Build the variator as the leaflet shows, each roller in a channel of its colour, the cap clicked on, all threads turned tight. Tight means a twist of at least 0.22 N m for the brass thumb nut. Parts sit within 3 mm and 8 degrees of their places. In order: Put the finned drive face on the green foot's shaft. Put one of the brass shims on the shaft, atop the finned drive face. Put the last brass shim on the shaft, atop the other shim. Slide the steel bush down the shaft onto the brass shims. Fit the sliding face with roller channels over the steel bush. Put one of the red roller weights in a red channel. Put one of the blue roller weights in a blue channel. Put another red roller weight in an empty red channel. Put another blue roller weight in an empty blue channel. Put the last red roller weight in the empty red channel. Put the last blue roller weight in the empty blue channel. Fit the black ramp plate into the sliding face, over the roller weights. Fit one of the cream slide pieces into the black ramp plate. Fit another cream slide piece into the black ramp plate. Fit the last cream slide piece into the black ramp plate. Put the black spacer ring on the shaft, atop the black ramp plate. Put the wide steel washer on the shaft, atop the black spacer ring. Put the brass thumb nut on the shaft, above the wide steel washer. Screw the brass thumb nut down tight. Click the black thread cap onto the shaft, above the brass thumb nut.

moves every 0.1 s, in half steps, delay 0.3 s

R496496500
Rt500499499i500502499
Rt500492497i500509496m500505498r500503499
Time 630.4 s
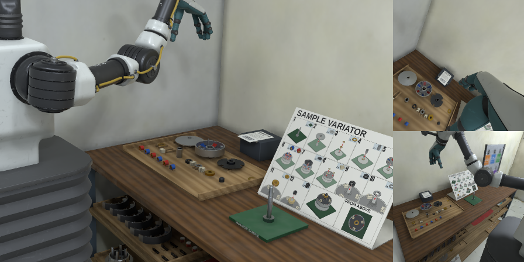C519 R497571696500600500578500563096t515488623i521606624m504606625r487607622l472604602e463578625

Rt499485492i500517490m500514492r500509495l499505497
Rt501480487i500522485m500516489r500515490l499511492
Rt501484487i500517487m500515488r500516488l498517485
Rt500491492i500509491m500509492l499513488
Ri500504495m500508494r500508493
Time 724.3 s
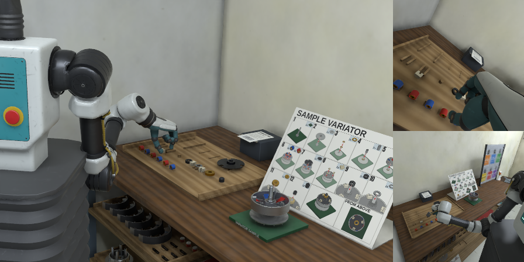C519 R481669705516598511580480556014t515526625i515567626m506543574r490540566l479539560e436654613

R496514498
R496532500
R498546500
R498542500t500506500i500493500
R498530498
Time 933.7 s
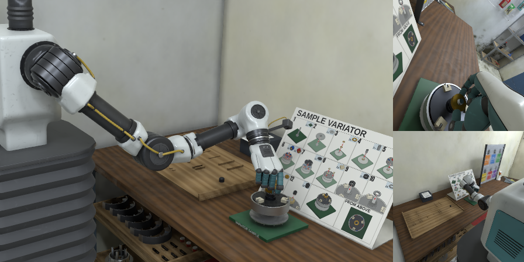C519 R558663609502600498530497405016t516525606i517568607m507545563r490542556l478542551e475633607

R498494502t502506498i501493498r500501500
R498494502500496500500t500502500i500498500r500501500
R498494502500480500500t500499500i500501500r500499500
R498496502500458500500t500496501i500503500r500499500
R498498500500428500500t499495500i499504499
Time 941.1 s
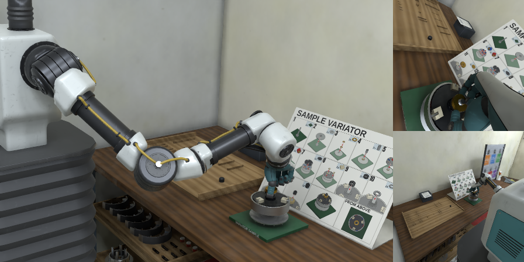C519 R559663609501600503510497600017t518524607i517569608m507543574r490540566l478539560e483626567

R496496500498504500500t500509497i502492496
R496494500500528500500m500500497r500500497l501500497
R496496498500554500500t500510497i501491497m500500497r500500497l501501497
R496496498500578500500m500500497r500500497
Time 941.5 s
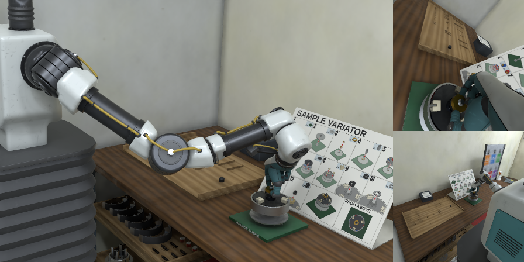C519 R559663610500600503491497599017t517524606i518567607m507543572r490540563l479539557e486622572

R496494500500592500500m500500497r500500497l500500498
R496496500500596500500m500500497r500500497l500500498
R496496500502596500500
R496496502500596500500t502508497m500500497r500501498l500501498
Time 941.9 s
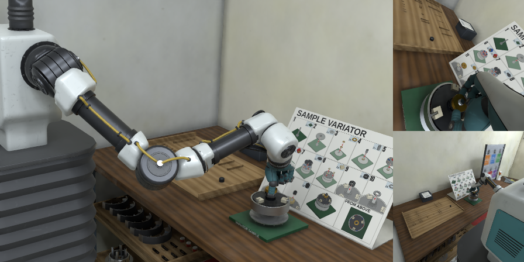C519 R559663609501600502529497596015t517525606i517567607m507543569r490540560l479540554e480627564

R496496502500596500500
R496496500500598500500
R496496500500598500500m500501498r499501499l500501499
R496496502498598500500
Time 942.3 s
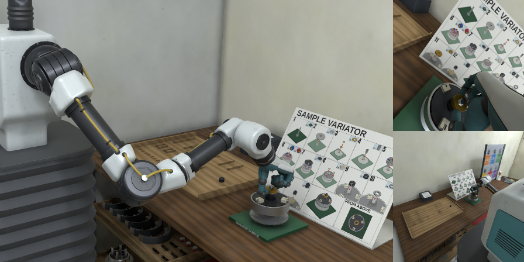C519 R559663609502600502581497559015t516525607i517567608m507543565r491540558l479540552e470635559

R494496502498598502500
R494496502498598502500m500501500r500502499l500501500
R494496502498598502500
R494496502498598502500
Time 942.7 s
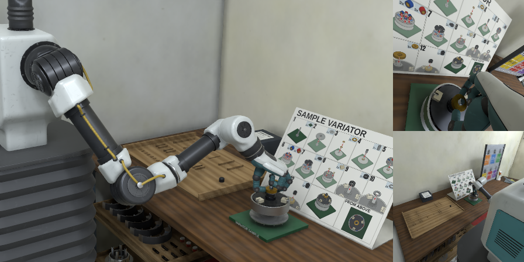C519 R559663609503600501600497497016t517525607i517568608m507544563r490541556l478541551e465644574

R494496502498598502500
R494496504498598502500
R494496504498586502500
R494494504498570502500
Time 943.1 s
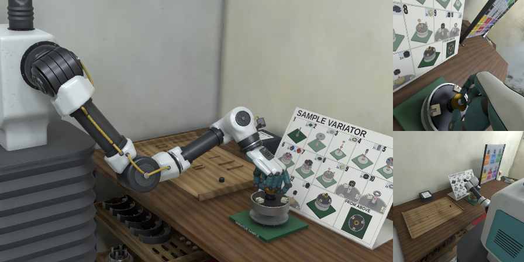C519 R559663609503600500577498436016t516525607i517567608m507545563r490543556l478542551e467644594

R494494502498544502500
hold
hold
Rt506508497
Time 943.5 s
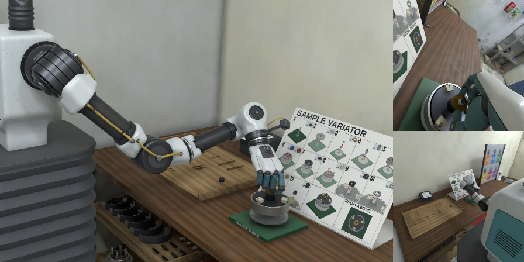C519 R558663609502600498534498406016t514525606i517568608m507545563r490543556l478542551e474635606

hold
Rt504506498i501493498
R496492502t501502499i500498499
Rt500499500i500501500
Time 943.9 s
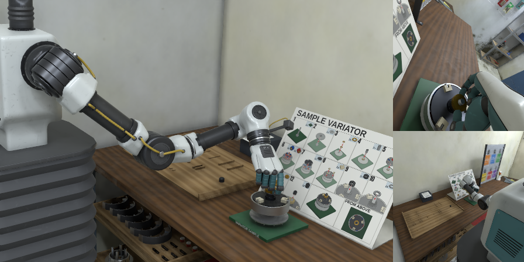C519 R558663609501600498530497405016t514525606i518568608m507545563r490543556l478542551e475633608

R496492502t499496501i499503500
R496494502500496500500t499495500i499504500
R496496500500474500500
R498498500500450500500i500501499
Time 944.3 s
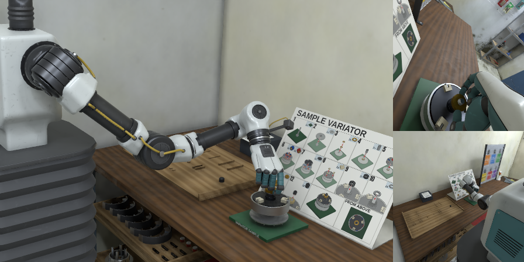C519 R558663609501600498530497405019t514524607i517570608m507545563r490543556l478542551e476633608

R498496498500434500500t501500499i500501499m500499502r500499502l500499501
R498496498500432500500t504505500i500495500m500498511r500497510l501497509
R498496498500432498500t504505500
R498496500500438498500
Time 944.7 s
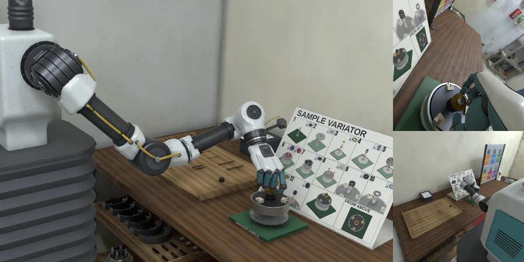C519 R558663609501600498555498417024t513520607i517573607m507545563r490543556l478542551e471638603

R498496502500460498500t501501500i500501500r500500502
Rt500503498i501494497m500501499r500500499l500500499
Rt499509496i502488494m500500497r500500497l500500497
R498496502500504500500t500513495i503484493m500500497l501500497
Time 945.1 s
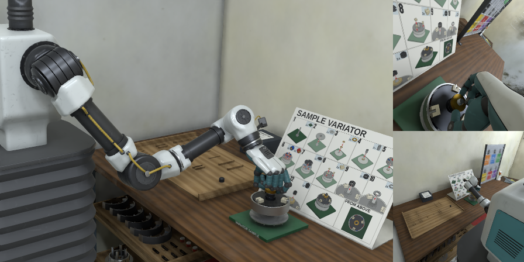C519 R558663609502600499582497443017t517524607i517570608m507543574r490540566l479539560e467643595

R496496502500522500500m500500497r500500497l501501497
R496496502500538500500t501515495i503484493m500500497r500500497
R496496502500548500500m500500497l500500498
R496496502500552500500m500500497r500500497l500500498
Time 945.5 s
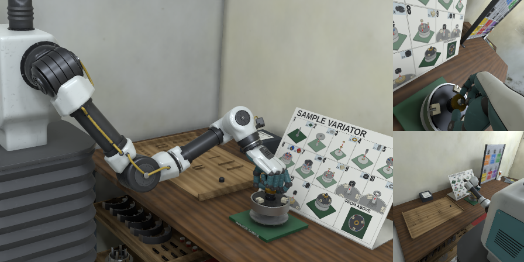C519 R559663609502600499583497444016t517525606i517568607m507543571r490540563l479539557e467644594

R496496502500554500500m500500497l500500498
R494496502500554500500
R494496502500554500500t508515494m500500497r500501498l500501498
R494496500500550500500
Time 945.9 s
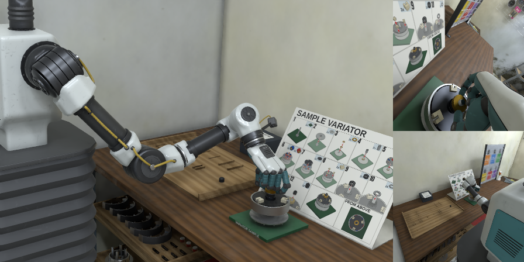C519 R559663609502600498561498421016t512525606i518568607m507544567r490540560l479540554e470640601

R496496502500532500500
R498496502500516500500i502485493m500501499r499501499l500501499
hold
hold
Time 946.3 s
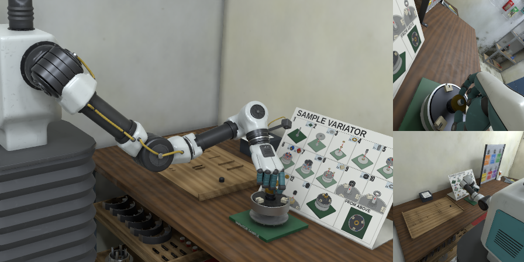C519 R558663609501600498533498406015t512525606i518568607m507544564r490541557l479541552e475634607

R498496502t507511496i501489496
R496496502t502503499i500497499
Rt500498500i500501500
R496496502500496500500t499496501i499503500
R498496502500470500500t499495501i499504500
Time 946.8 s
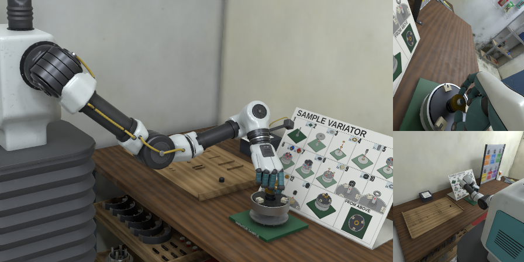C519 R558663609501600498530498405016t512525607i519568608m507545563r490542557l478542551e476633608

R496496500500442500500t500497500
R496496498500426500500t500499499
R498496498500422498500t506505499i499495500m500499511r500499509l501497508
R498496500500420498500
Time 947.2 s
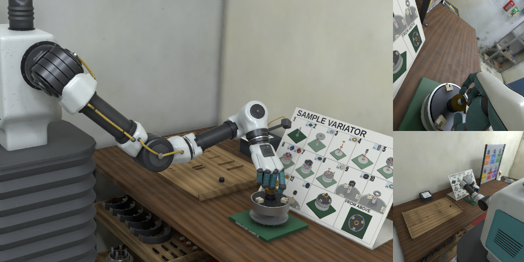C519 R558663609501600498542498409022t511521607i518572608m507545563r490542557l478542551e475634607

R498496500500426498500t505504500i500495500
R498496502500450498500t501498500i500499499
Rt500503498i501494497m500500499l500501499
R498498502500496500500t500510497i502488495m500500497r500500497l500500498
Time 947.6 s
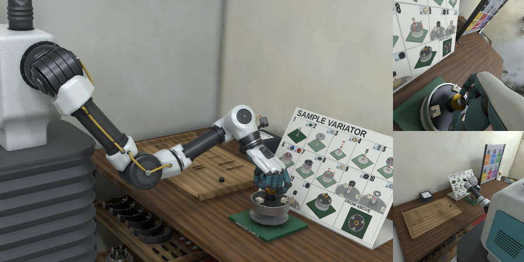C519 R558663609502600499585498448017t517524607i517570608m507543573r490540565l479539559e467644593

R498496502500504500500t501514495i503485493l501500497
R496496502500520500500m500500497r500500497l501501497
R496496502500538500500t502515495i503484493m500500497r500500497
R498496504500548500500m500500497l500500498
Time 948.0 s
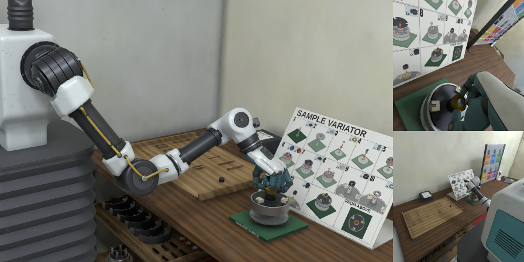C519 R559663609502600499590498456016t517525606i517568607m507544572r490540564l479539558e466645590

R496496502500552500500m500500497r500500497l500500498
R496496502500554500500m500500497l500500498
R494498500498554500500t508515494m500500497r500501497l500501498
R494498500498554500500
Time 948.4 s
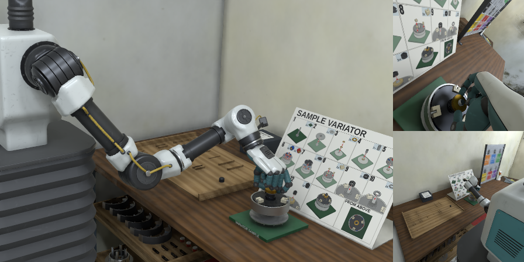C519 R559663609502600499577498436016t512525606i519568608m507544568r490540561l479540555e468643596

R494498500498552500500t510515494m500501498r500501498l500501498
R492498497500536502500
R490498497500518502500
Rt507515494m500501499r500501499l500501499
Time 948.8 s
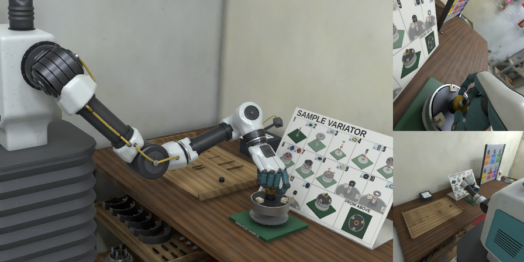C519 R560663610502600498548498412016t513525606i519568608m507544564r490541557l478541552e473636605

hold
hold
R484496495t504508497i500492497
R480496495t499500500i500499500r500499500l500499500
R480496493t499498500i500502500
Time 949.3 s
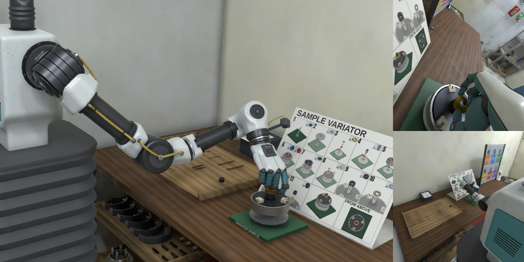C519 R560663610501600499542498409016t514525607i520568608m507545563r490542556l478542551e474635606

R486498495500498500500t497495501i500504499
R494498498500472498500t498495501
R500498500500442498500t499497500
R502498498498424500500i499502500m500499501r500500501l501500501
